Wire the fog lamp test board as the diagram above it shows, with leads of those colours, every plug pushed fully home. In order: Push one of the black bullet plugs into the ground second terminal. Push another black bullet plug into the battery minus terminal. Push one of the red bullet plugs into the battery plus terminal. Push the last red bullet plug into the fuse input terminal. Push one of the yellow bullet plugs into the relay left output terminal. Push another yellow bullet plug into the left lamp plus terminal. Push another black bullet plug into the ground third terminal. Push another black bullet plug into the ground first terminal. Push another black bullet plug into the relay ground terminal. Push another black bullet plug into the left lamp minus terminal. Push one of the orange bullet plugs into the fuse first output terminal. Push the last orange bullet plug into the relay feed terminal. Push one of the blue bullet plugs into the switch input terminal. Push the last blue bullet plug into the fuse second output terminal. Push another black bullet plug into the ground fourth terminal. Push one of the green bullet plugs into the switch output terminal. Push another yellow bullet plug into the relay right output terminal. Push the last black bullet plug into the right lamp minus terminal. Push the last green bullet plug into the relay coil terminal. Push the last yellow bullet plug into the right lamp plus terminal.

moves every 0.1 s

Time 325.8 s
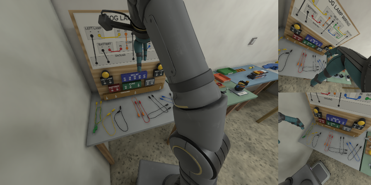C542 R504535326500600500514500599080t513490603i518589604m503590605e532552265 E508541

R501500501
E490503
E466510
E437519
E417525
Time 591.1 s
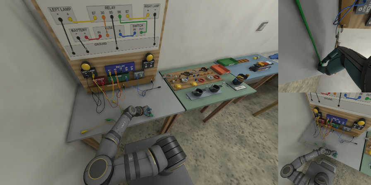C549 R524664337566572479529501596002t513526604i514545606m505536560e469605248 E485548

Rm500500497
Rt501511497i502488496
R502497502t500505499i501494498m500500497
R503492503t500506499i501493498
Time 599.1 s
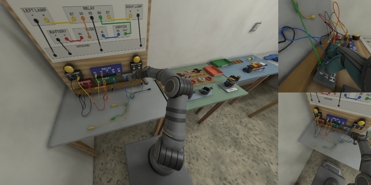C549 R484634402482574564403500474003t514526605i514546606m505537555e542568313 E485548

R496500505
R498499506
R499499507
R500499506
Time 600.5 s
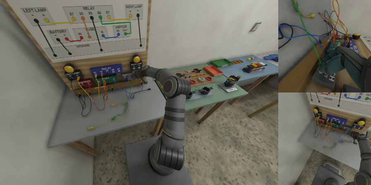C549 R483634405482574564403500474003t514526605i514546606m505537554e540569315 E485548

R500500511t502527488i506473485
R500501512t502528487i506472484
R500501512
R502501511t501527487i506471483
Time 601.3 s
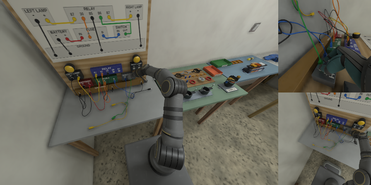C549 R483634408482575564404499473001t517529603i514546606m505537553e539572318 E485548

hold
hold
hold
hold
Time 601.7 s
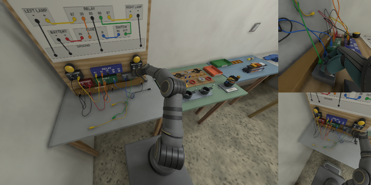C549 R483633409481575564404499473000t517529603i514547606m505537553e539573319 E485548

R502502506t499513495i502483493
R501502502t500499500i500499500
R501503499i498500500
R500503497t499498500i495500499
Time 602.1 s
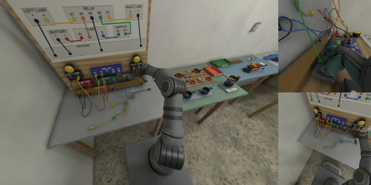C549 R483634409482574564404500474003t517528603i516550607m505537553e539573317 E485548

R500501496t500498500i499500499
R500499497t500497500i499501499
R502496494t499491501i498510499m500499503
R503492490500500499500t498485501i498515499m500500505
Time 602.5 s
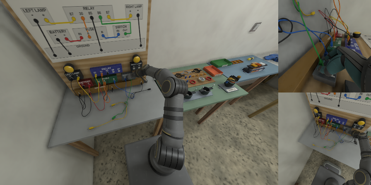C549 R483634408482574564403500474008t516524604i514552606m505537554e540572316 E485548

R505487483499502499500t497487501i498514499m500500505
R505482475497504499500t498493500m500500505
R503479470492508498500t499499500i500503500m500500504
R500478467488511498500t499501500m500500503
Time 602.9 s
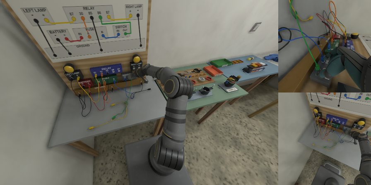C549 R484629401486576563403500477026t514512604i512566605m505537560e540565310 E485548

R497480469484514497500m500500502
R496482471481515498500
R494484474480515498500
R494486476480515499500
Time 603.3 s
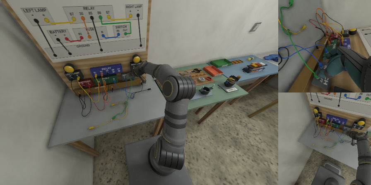C549 R484624391496587549400500493025t513513604i513566605m505537562e535557302 E485548

R493487477480515500500
R493488478480516501500
R492490479480516501500
R492492480481516502500
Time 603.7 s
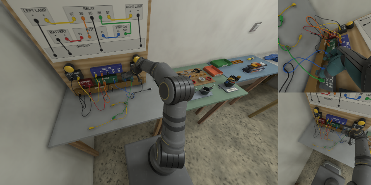C549 R481620383503596529400500510025t513513604i513566605m505537562e531555298 E485548

R491494481481516503500
R490496481481517504500
R489499482481517505500
R488501482482517505500
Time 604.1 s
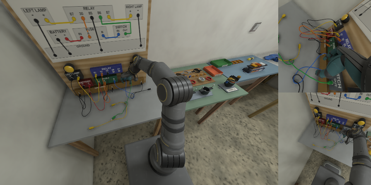C549 R478619376502600508404500528025t513513604i513566605m505537562e529554296 E485548

R487503483483517506500
R487505484483517507500
R486507485483517508500
R485509486484517509500
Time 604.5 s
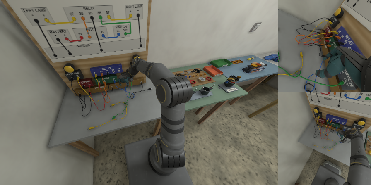C549 R474620370495599490411500545025t513513604i513566605m505537562e528554296 E485548

R483512487485517509500
R482514487485517510500
R481516487485518511500
R481518487486518511500
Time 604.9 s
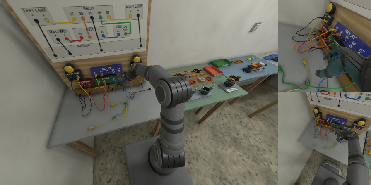C549 R468624366481595476421500561025t513513604i513566605m505537562e528554296 E485548

R481521488487518512500
R481524488488518512500
R481529488488518513500
R482535489489517514500
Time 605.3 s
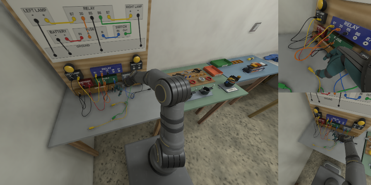C549 R461631361463587468435500576025t513513604i513566605m505537562e528554297 E485548

R484544491490515513500
R487551494492513512500
R490552497493509509500
R494547499495506507500
